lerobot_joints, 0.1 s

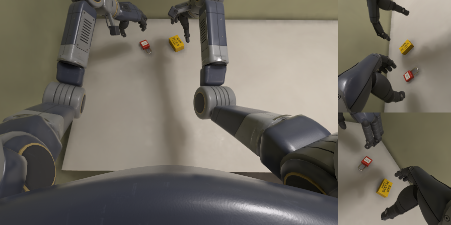R joints -21 50 20 61 -1 -74 -24, 656 -47 155, 0 0 -100, 88 47 0, 96, tips 15 -11 123, 21 105 124, 4 106 126, -13 106 122, -28 104 103. L joints 18 50 -31 63 45 -73 -56, 652 147 155, 23 12 -97, -47 88 -1, 66, tips 15 -7 124, 22 -87 125, 4 -87 125, -13 -88 122, -27 -90 109. Torso joints 638. Base. Head 0 69. Camera 90 1 673, 36 0 -93, 0 -100 0
{"right_j1.pos": -21.4, "right_j2.pos": 50.0, "right_j3.pos": 19.7, "right_j4.pos": 60.7, "right_j5.pos": -0.9, "right_j6.pos": -74.0, "right_j7.pos": -24.2, "right_grip.pos": 100, "right_thumb_x.pos": 14.8, "right_thumb_y.pos": -11.1, "right_thumb_z.pos": 123.2, "right_index_x.pos": 21.4, "right_index_y.pos": 104.6, "right_index_z.pos": 124.4, "right_middle_x.pos": 3.6, "right_middle_y.pos": 105.9, "right_middle_z.pos": 125.6, "right_ring_x.pos": -12.9, "right_ring_y.pos": 106.2, "right_ring_z.pos": 122.0, "right_little_x.pos": -28.1, "right_little_y.pos": 103.8, "right_little_z.pos": 102.6, "left_j1.pos": 18.1, "left_j2.pos": 50.2, "left_j3.pos": -30.7, "left_j4.pos": 63.0, "left_j5.pos": 45.4, "left_j6.pos": -73.4, "left_j7.pos": -56.4, "left_grip.pos": 69, "left_thumb_x.pos": 14.8, "left_thumb_y.pos": -6.5, "left_thumb_z.pos": 124.1, "left_index_x.pos": 21.5, "left_index_y.pos": -87.3, "left_index_z.pos": 125.0, "left_middle_x.pos": 3.6, "left_middle_y.pos": -87.3, "left_middle_z.pos": 125.2, "left_ring_x.pos": -12.7, "left_ring_y.pos": -87.9, "left_ring_z.pos": 121.7, "left_little_x.pos": -27.5, "left_little_y.pos": -89.6, "left_little_z.pos": 109.1, "t1.pos": 638.1, "forward.pos": 0.0, "left.pos": 0.0, "turn_left.pos": 0.0, "pan.pos": -0.1, "tilt.pos": 68.7}

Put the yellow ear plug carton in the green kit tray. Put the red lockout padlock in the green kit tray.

{"right_j1.pos": -21.4, "right_j2.pos": 50.2, "right_j3.pos": 19.5, "right_j4.pos": 60.9, "right_j5.pos": -1.0, "right_j6.pos": -74.5, "right_j7.pos": -24.0, "right_grip.pos": 100, "right_thumb_x.pos": 14.9, "right_thumb_y.pos": -11.2, "right_thumb_z.pos": 123.1, "right_index_x.pos": 21.3, "right_index_y.pos": 104.7, "right_index_z.pos": 124.3, "right_middle_x.pos": 3.6, "right_middle_y.pos": 105.8, "right_middle_z.pos": 125.2, "right_ring_x.pos": -12.8, "right_ring_y.pos": 106.1, "right_ring_z.pos": 122.0, "right_little_x.pos": -28.1, "right_little_y.pos": 103.9, "right_little_z.pos": 102.6, "left_j1.pos": 18.1, "left_j2.pos": 50.6, "left_j3.pos": -30.7, "left_j4.pos": 63.2, "left_j5.pos": 45.6, "left_j6.pos": -73.8, "left_j7.pos": -56.1, "left_grip.pos": 69, "left_thumb_x.pos": 14.8, "left_thumb_y.pos": -6.6, "left_thumb_z.pos": 124.1, "left_index_x.pos": 21.5, "left_index_y.pos": -87.0, "left_index_z.pos": 125.0, "left_middle_x.pos": 3.7, "left_middle_y.pos": -87.0, "left_middle_z.pos": 125.2, "left_ring_x.pos": -12.6, "left_ring_y.pos": -87.6, "left_ring_z.pos": 121.7, "left_little_x.pos": -27.9, "left_little_y.pos": -89.0, "left_little_z.pos": 109.1, "t1.pos": 611.9, "forward.pos": 0.0, "left.pos": 0.1, "turn_left.pos": 0.0, "pan.pos": -0.1, "tilt.pos": 68.7}
